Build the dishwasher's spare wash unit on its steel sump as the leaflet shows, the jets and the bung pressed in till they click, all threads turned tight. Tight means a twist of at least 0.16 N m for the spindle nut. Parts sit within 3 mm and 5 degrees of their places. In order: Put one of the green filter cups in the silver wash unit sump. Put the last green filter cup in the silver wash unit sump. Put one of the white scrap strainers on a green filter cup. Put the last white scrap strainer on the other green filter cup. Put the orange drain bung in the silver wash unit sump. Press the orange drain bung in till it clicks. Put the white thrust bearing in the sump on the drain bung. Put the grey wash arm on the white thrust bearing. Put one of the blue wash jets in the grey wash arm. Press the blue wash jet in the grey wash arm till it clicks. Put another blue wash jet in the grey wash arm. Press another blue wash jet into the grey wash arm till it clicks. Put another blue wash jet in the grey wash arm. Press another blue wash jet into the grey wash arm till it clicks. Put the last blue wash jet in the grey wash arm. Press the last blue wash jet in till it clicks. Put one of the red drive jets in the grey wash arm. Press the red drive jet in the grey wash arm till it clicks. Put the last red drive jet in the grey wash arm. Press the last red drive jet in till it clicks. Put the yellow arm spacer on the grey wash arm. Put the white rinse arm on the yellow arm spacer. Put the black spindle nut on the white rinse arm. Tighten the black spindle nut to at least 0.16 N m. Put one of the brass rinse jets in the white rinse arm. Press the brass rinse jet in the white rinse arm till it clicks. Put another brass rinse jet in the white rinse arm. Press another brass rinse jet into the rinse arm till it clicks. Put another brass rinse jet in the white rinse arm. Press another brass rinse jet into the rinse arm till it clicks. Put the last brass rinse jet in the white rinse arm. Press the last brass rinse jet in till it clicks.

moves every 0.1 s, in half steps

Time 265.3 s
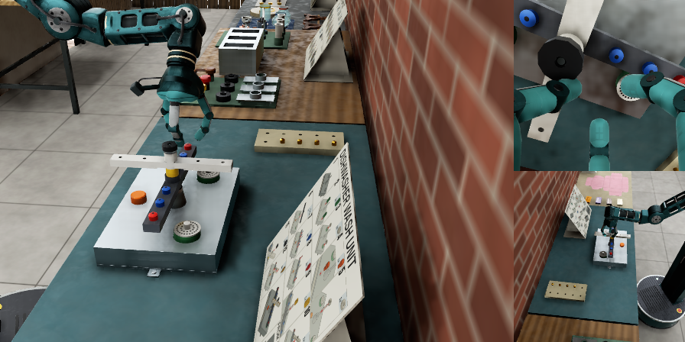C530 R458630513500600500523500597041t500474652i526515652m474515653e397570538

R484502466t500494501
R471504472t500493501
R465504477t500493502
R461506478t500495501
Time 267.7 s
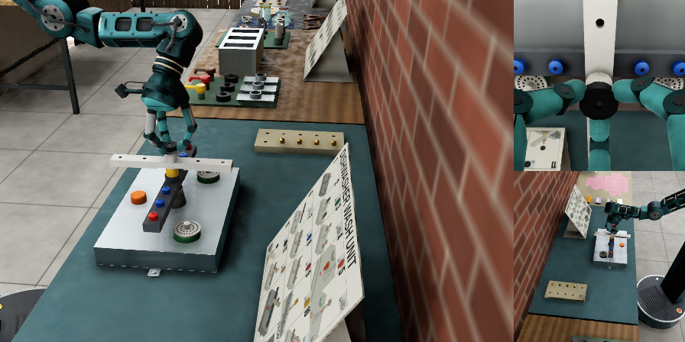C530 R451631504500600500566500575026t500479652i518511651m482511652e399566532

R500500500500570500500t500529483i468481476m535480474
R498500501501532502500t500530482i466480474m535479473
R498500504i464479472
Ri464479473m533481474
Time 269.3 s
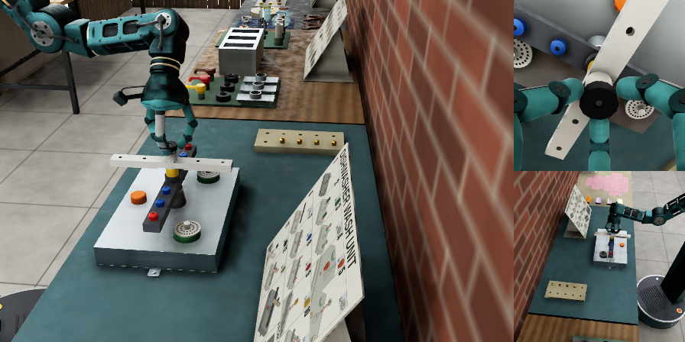C530 R451631505500600501505499600032t500476651i522513652m480512652e388578535

R499502498497426500500
R499502498499468498500t500502500
R500502500500494500500
R500502500500500500500
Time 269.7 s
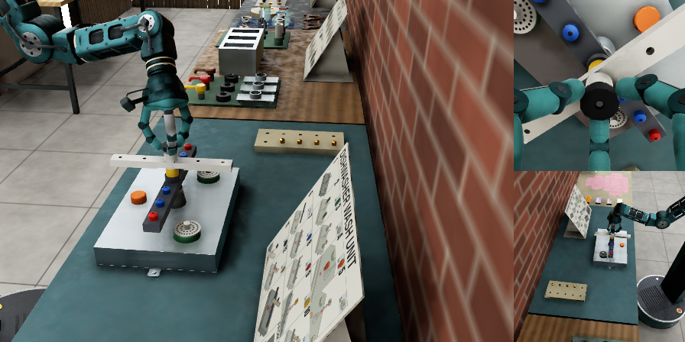C530 R451631504500600500472500596031t500477651i522513652m480512652e382582535

Rt500498501i500500501m499501501
Ri497498501
Rt500498501
Ri495497500
Rt500510496i487493493m513492494
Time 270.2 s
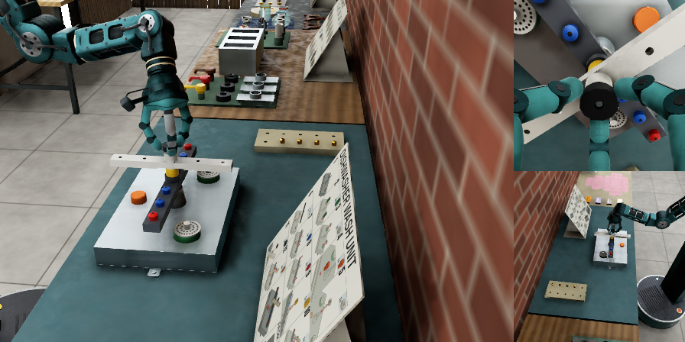C530 R451631504500600500472500596032t500475652i520512653m479512653e382582535

Rt500523489i472484482m529483482
Rt500529483i465480471m536479472
Rt500524487i470482478m531482478
Rt500526485i467481474m535480474
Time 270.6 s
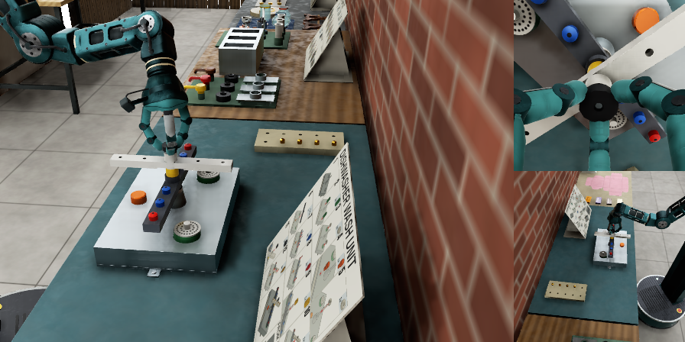C530 R451631504500600500472500596025t500479651i518510651m481511652e382582535

R501500502500510500500t500528483i464479470m538478469
R501500502500522500500t500530481i462479468m539478467
R503498500500530500500
R503498500500536500500t500529482
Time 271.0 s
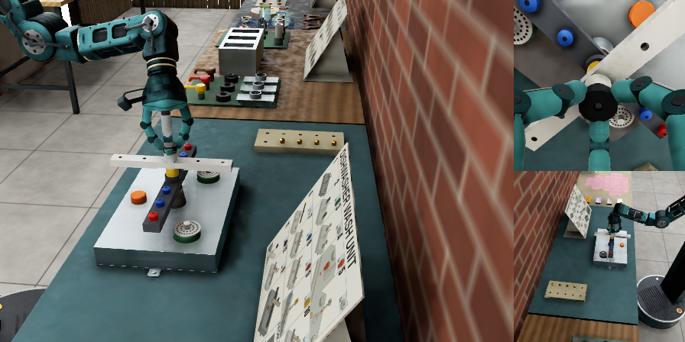C530 R451631504500600500486500599025t500479651i517510651m481511651e384581535

R503498500500540500500
R502498499499542498500
R502498496500530500500t500532481i464480470m536479470
R499500496500516500500
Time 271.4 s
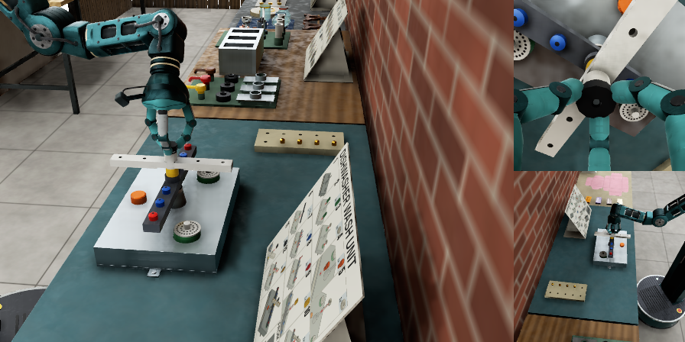C530 R451631505500600500507500600024t500476651i517510651m484509651e387578535

R498500494
hold
Rt500529484i469481476m530482477
Rt500513494i485491492m514492492
Rt500499500i500500501m500500501
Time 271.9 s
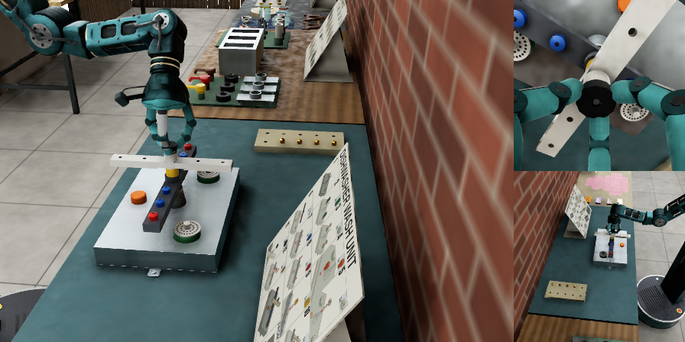C530 R451631505500600500507500600025t500476651i517510651m484509651e388578535

Rt500499500i501500500m499500500
Rt500499500i501501500m499501500
Rt500498500i501501499m500500499
R499502496t500496500i503502499m498501499
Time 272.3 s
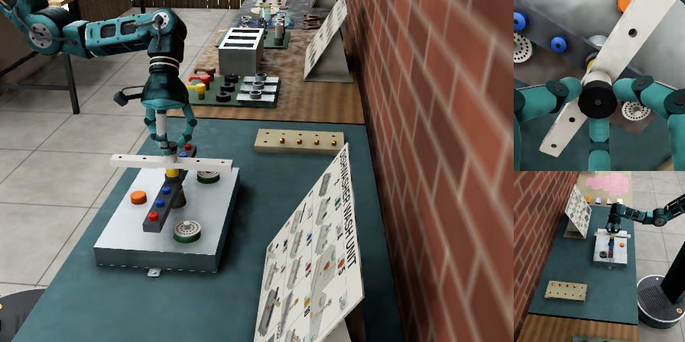C530 R451631505500600500509500600031t500474651i519511652m480511652e388577535

Rt500494501i508505500m492504500
Rt500496501i510506501m491505500
Ri506504501
Rm497502500
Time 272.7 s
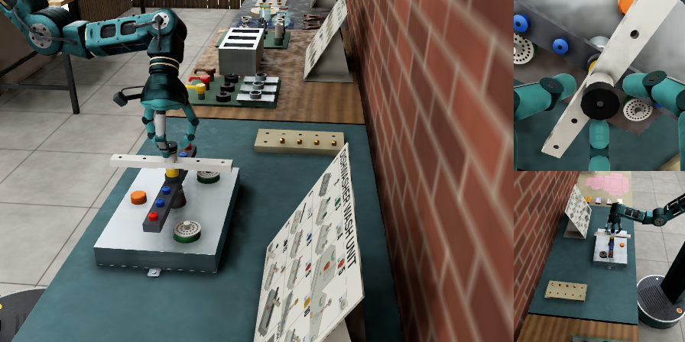C530 R451631504500600500510500600048t500468652i528516652m472516652e388577535

R500500500500492500500
R501496502500478500500m501500501
R498494501500466500500
R498492501500458500500
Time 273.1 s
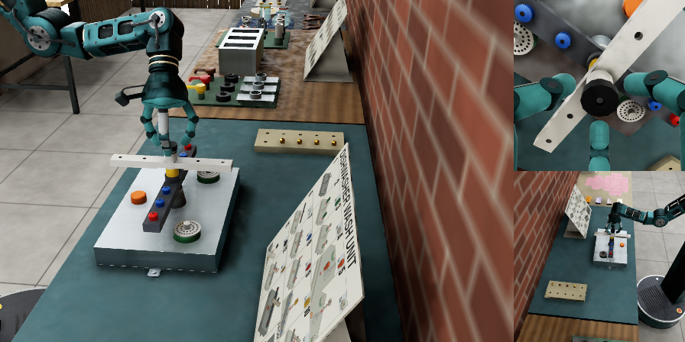C530 R451630504500600500496500600048t500468653i528516652m472516653e386579535

R499480498500468500500
R501468502
R507458520500494500500
R510458546500492500500
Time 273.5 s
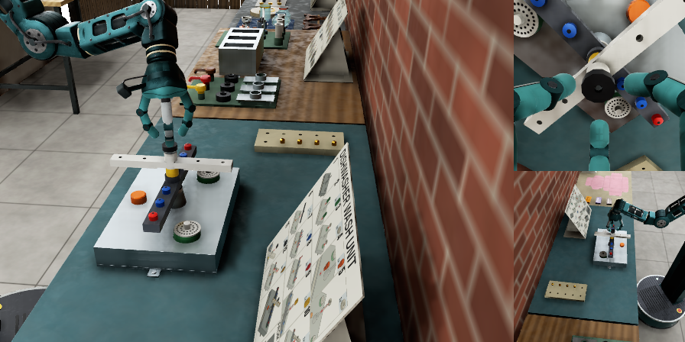C530 R452624506500600500481500598048t500468653i528516652m472516653e385580536

R512474576500488500500
R512498600500486500500
R509518616501482502500
R504530620501482502500
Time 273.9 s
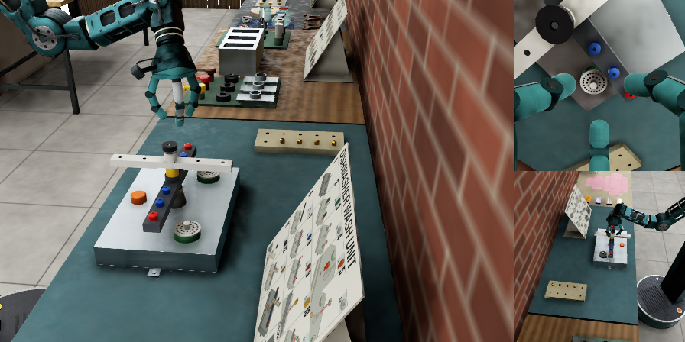C530 R454621525500600500471500596048t500468653i528516652m472516653e385581544

R497540618500480500500
R490548616500480500500
R483554614500482500500
R481556611500482500500
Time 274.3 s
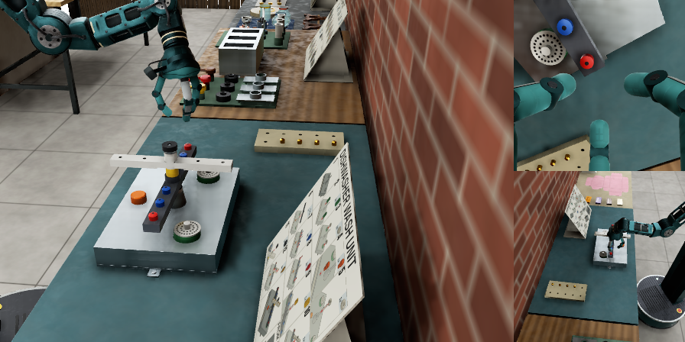C530 R453631549500600499458500591048t500468653i528516652m472516653e381583554

R474562606500482500500
R467566601502482499500
R463570592502482499500
R459572585502482499500
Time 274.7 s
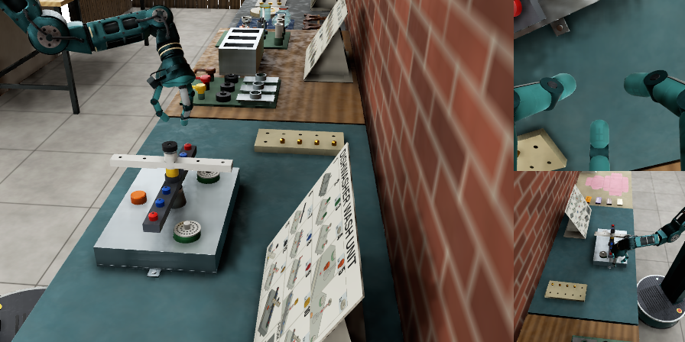C530 R446644570500600499446501584048t500468653i528516652m472516653e375585562

R462566569503486500500
R466558553503488500500
R473546536501492502500
R480536522500494500500
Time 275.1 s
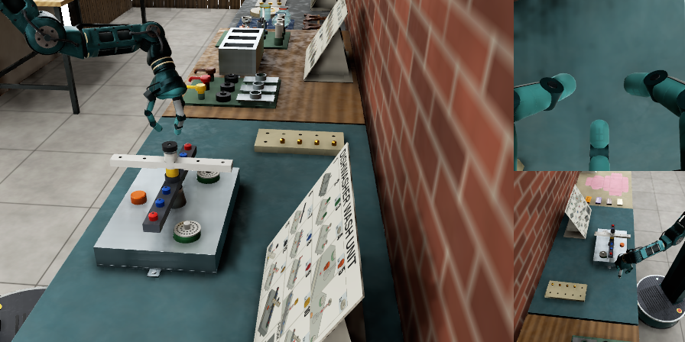C530 R439656582500600500439500579048t500468653i528516652m472516653e371587566

R491520511
hold
hold
hold
R500502500
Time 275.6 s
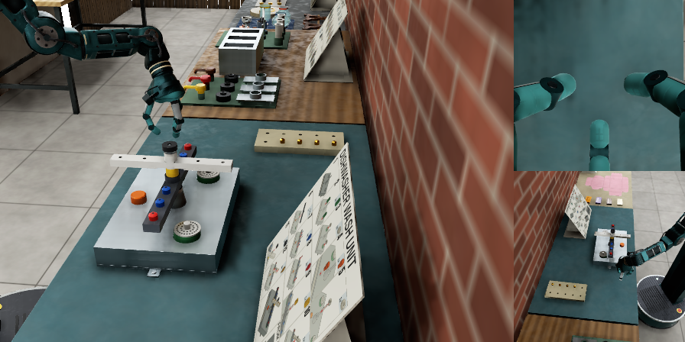C530 R438658584500600500438500578048t500468653i528516652m472516653e370587566

B502500500
B508500499
B519500497
B532500494
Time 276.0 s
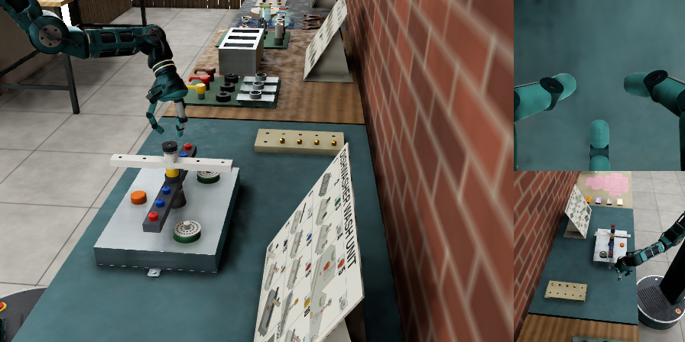C530 R442658585501600500438501578048t500468653i528516652m472516653e374587568

B543500492
B552499490
B559499489
B564499490
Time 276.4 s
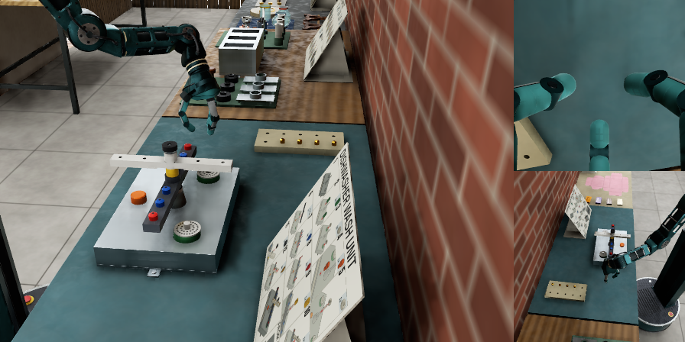C530 R465658589500600500440500580048t500468653i528516652m472516653e394587573

B567499491
B568499490
B568499490
B566499491
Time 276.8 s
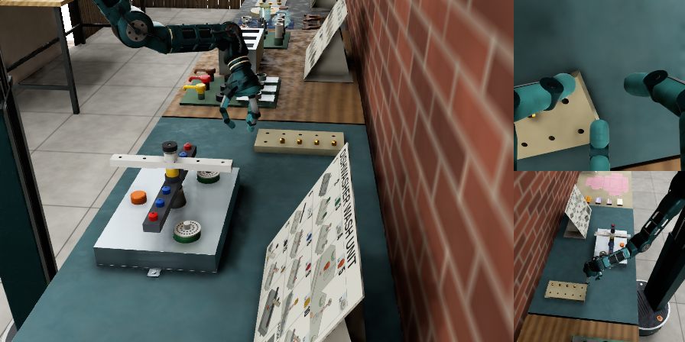C530 R493658594500600500443500582048t500468653i528516652m472516653e421587580

B560499491
B553500492
B544500494
B533500495
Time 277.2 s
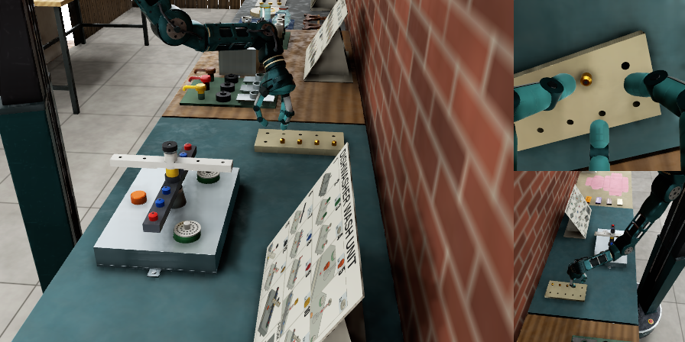C530 R515659597500600500444500583048t500468653i528516652m472516653e444587585

B522500496
B510500498
hold
hold
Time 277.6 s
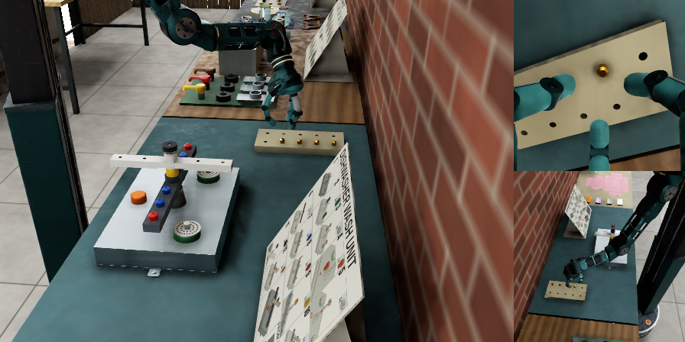C530 R519659597500600500445500583048t500468653i528516652m472516653e450587586

hold
hold
hold
R503516500t500502500i499499500m502499500
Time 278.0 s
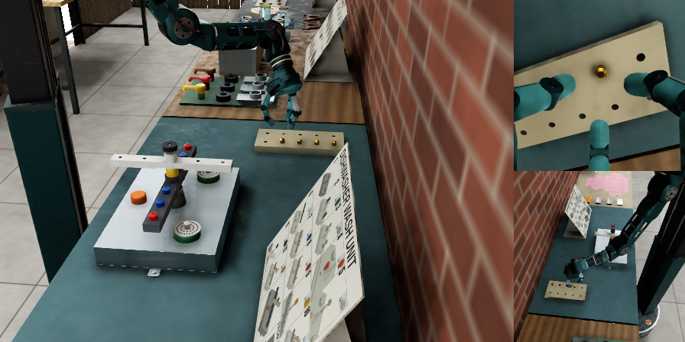C530 R518658597500600500445500583048t500468653i528516652m472516653e449587586

R500530500t500507500i494497500m507496500
R497542500t500510500i490494500m505497500
R497548500t500505500m505497500
R499548499t500504500i496498500m505497500
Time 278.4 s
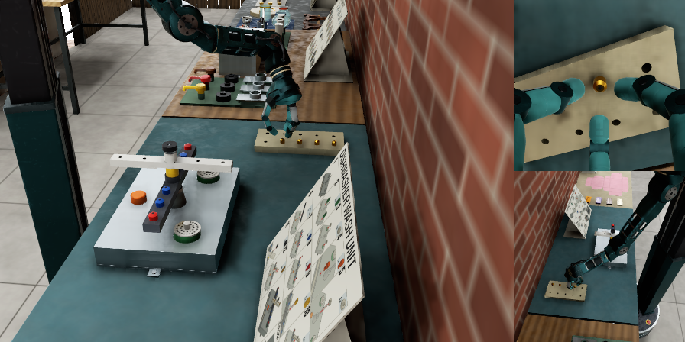C530 R518667597500600500445500583031t500476653i520511652m478513653e452585587

R500540500t500504499i497498499m506497498
R500530500t500513495i487492493m515491492
R500520500t500504499i495497498m505497498
R500512500t500497501i502501502m497502502
